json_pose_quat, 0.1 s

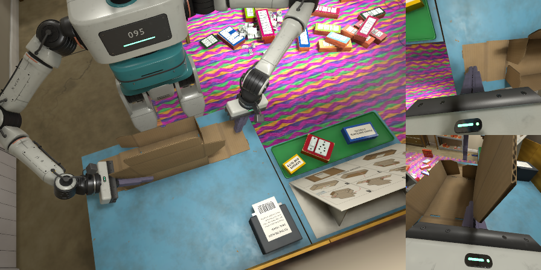R 468 -121 55, 1 85 -53, 100 -1 -1, 3. L 394 237 53, -1 -17 -98, 7 -98 17, 1. Base. Camera 811 48 917, -45 6 -89, 30 95 -9
{"right": {"position": [0.468, -0.121, 0.055], "rotation": [0.343, -0.623, -0.613, -0.344], "gripper": 0.003}, "left": {"position": [0.394, 0.237, 0.053], "rotation": [0.086, 0.996, 0.035, -0.007], "gripper": 0.001}, "base": [0.000, 0.000, 0.000]}

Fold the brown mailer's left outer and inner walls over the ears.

{"right": {"position": [0.469, -0.122, 0.053], "rotation": [0.340, -0.623, -0.614, -0.344]}, "left": {"position": [0.398, 0.274, 0.041], "rotation": [0.022, 1.000, 0.000, 0.001], "gripper": 0.005}}
